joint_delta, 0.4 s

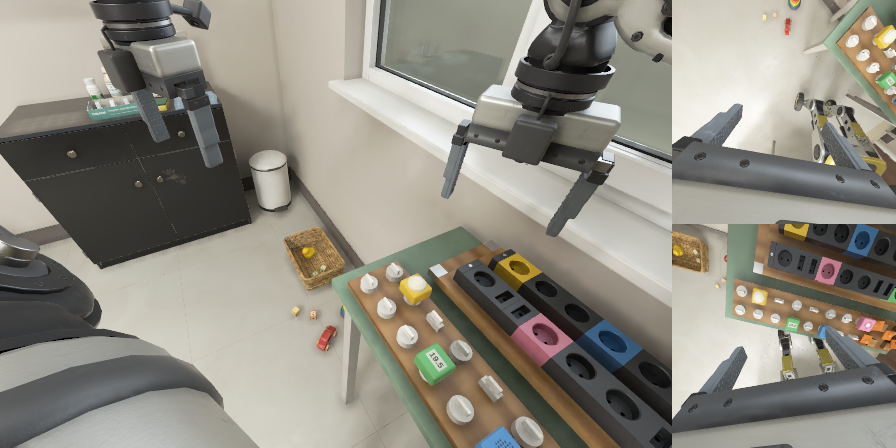R joints 99 1 -79 73 -84 104 -107, 445 51 341, 0 0 -100, 0 -100 0, 110. L joints 33 110 -13 116 115 -101 20, 282 424 378, 0 0 -100, 0 -100 0, 110. Torso joints 454. Base. Head 36 42. Camera 108 49 554, 61 44 -67, 58 -81 0

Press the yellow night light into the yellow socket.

R500501500503501500502500 L498499502500500500501500 B500500366
